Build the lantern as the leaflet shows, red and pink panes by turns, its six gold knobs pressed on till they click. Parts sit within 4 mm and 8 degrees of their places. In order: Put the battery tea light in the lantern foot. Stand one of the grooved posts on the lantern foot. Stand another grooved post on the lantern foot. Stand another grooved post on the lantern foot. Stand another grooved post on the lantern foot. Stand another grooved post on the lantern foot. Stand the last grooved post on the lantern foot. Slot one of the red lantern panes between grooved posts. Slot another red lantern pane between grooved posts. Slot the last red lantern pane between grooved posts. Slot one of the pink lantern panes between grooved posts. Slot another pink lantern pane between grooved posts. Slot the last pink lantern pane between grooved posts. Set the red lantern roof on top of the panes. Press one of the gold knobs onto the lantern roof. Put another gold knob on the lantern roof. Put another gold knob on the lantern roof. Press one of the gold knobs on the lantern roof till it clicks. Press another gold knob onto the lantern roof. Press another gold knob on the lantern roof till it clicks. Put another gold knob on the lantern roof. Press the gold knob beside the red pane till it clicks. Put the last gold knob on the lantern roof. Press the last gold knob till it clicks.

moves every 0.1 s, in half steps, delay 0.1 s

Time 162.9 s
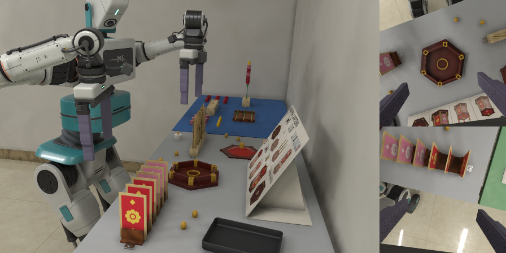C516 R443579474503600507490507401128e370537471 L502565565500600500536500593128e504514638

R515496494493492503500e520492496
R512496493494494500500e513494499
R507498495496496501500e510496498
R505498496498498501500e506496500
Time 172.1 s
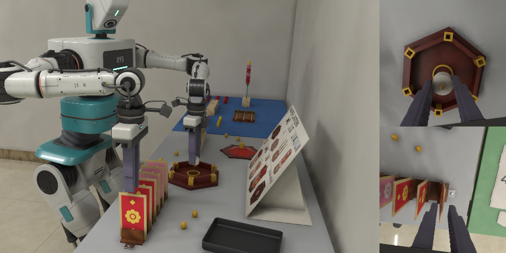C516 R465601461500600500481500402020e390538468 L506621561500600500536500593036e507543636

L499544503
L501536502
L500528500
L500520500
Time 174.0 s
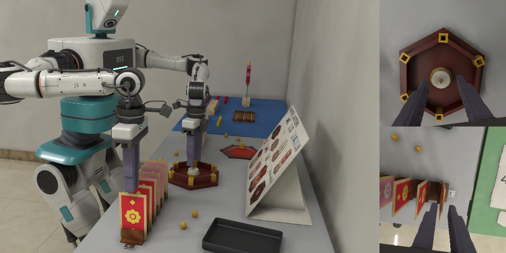C516 R465601461500600500481500402020e390538468 L506621564500600500546500589052e508544637

L502416566500552500500
L501418566503554501500
L501418566503554501500
L501420568503552501500e499458567
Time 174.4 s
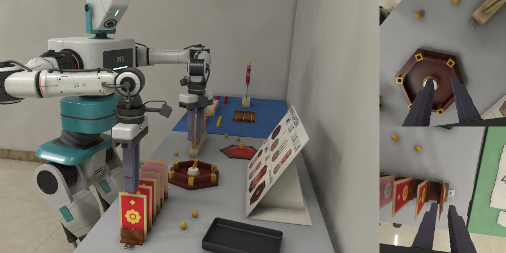C516 R465601461500600500481500402020e390538468 L506603578500600500577500564032e511535651

L501424573503552501500e495462569
L502440581501554502500e491474575
L503466594501554502500
L505488604503552501500
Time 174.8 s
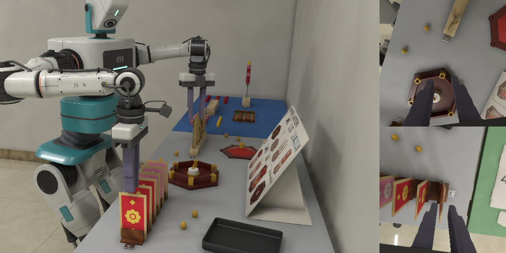C516 R465601461500600500481500402020e390538468 L507589595500600499596500528032e510528668

L504504606503552501500
L503510594502548499500
L501510577502540499500
L501506551503526501500
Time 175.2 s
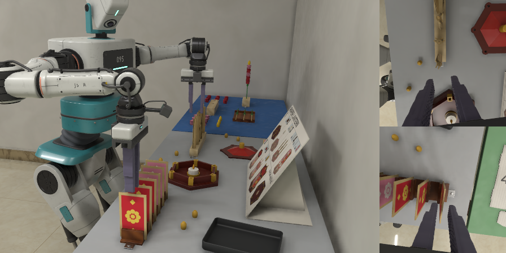C516 R465601461500600500481500402020e390538468 L508589616501600500600499492032e504530689

L501502523501512502500
hold
hold
L498518501
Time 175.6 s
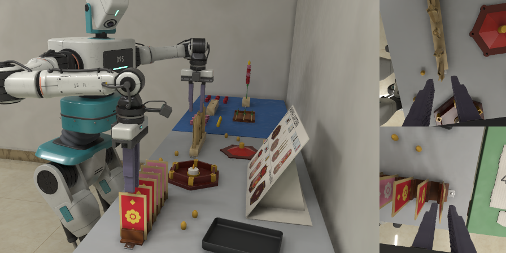C516 R465601461500600500481500402020e390538468 L508590621500600500598500483032e501532696

L495540504502500499500
L497556503
L498560501e499518507
L500550500
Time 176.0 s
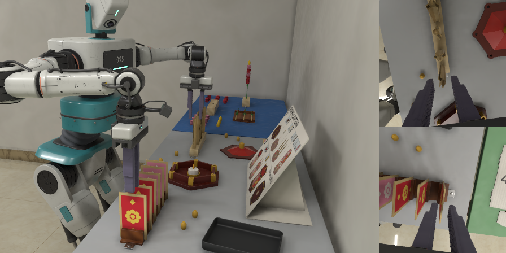C516 R465601461500600500481500402020e390538468 L507599622500600501598500483032e501535696

L500534500500500500468
L500518500
hold
hold
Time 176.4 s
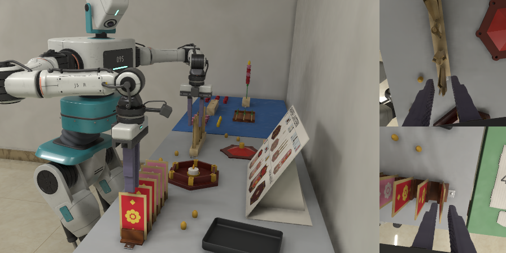C516 R465601461500600500481500402020e390538468 L507605622500600501598500483032e501537696

hold
hold
L500494500
L500472500
L499448498500502500500
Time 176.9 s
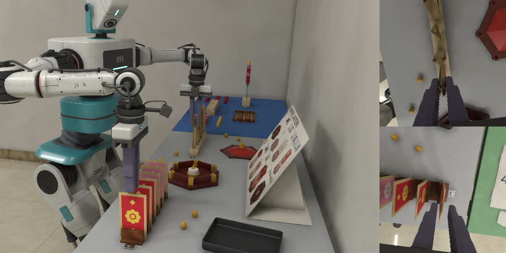C516 R465601461500600500481500402020e390538468 L507605622500600501598500483013e501537696

L499436492500514500500
L500436478500528500500
L497458445500542500500
L496482409500552500500e536484412
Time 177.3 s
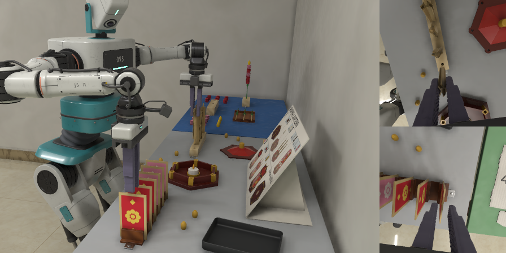C516 R465601461500600500481500402020e390538468 L507594620500600500597500476013e502533694

L496494392500554500500e535484393
L497494389500554500500
L495496390498554501500
L495496390497554499500
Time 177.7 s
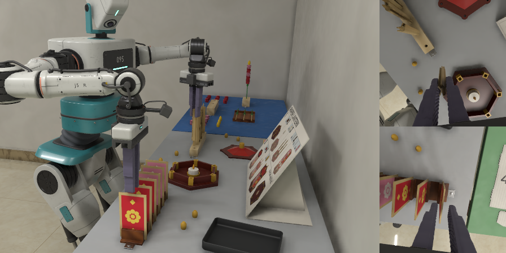C516 R465601461500600499481499402020e390538468 L506589598500600501578501437013e509530672

L497498389497556499500
L497500389497556499500
L497504389497554499500e485496396
L498510391497554499500
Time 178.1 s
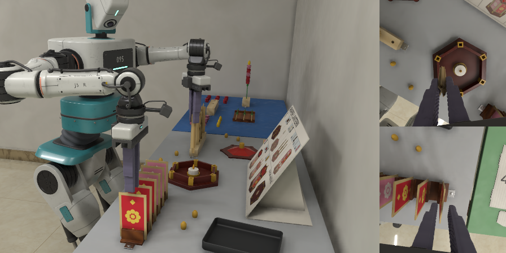C516 R465601461500600499481499402020e390538468 L505588577499600501549501413013e510530647

L498516391497556499500
L497522396497554499500
L499522410497546499500
L500520431497534499500
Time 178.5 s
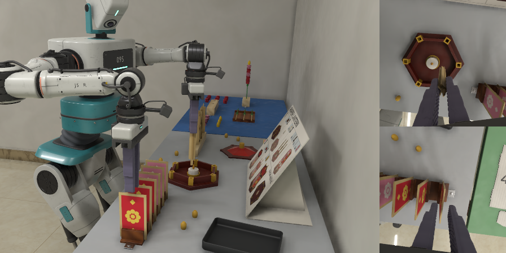C516 R465601461500600499481499402020e390538468 L503591550499600501505501400013e503531624

L500512463497518499500
L503506490
hold
L503500501500500500500
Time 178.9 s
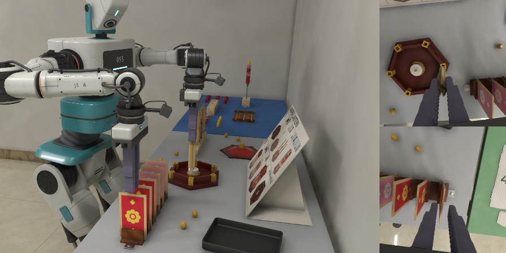C516 R465601461500600500481500402020e390538468 L503594541500600500488500401013e498533616

L500500500
L500502500
L500512500
L500522500
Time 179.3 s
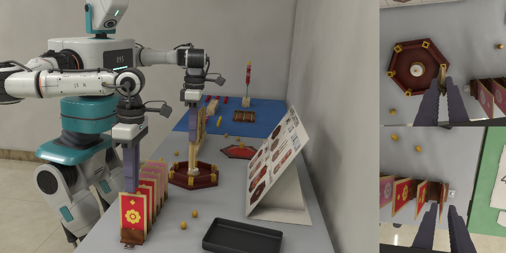C516 R465601461500600500481500402020e390538468 L503594541500600500488500401013e498533616

L500528500
L500530500
L500532500e501508504
Re500498500 L500530500
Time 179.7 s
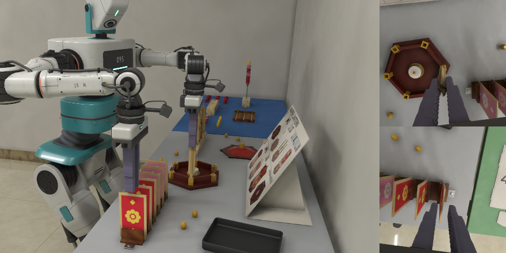C516 R465601461500600500481500402020e390538468 L503599541500600500488500401013e498536616

L500516500
hold
hold
hold
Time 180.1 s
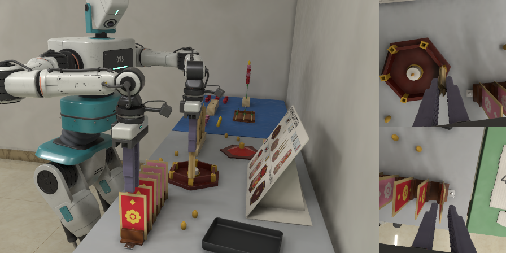C516 R465601461500600500481500402020e390538468 L503604541500600500488500401013e498536616

L500502500500500500515
hold
hold
hold
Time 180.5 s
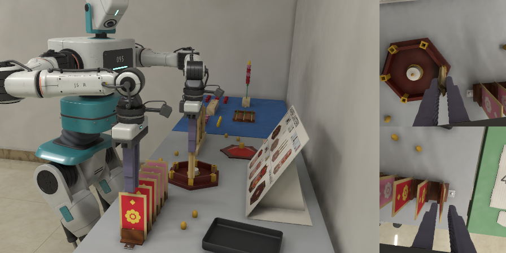C516 R465601461500600500481500402020e390538468 L503604541501600500488500401013e498536616

hold
hold
L500494500
L502468499
